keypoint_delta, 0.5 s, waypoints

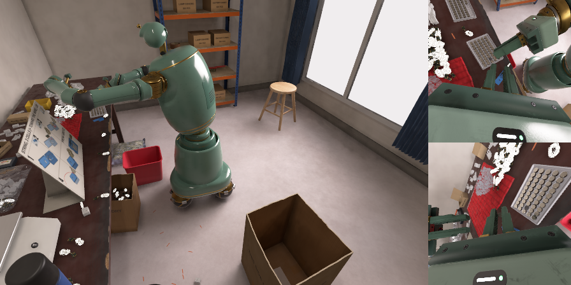R -746 626 1296, -79 57 -25, 18 60 78, 11. L -758 579 1229, 18 71 68, 97 -1 -25, 16. Base. Camera 1450, 0 59 81, 100 0 0

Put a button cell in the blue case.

R506496504497485490494485478 L500513512 B500500500
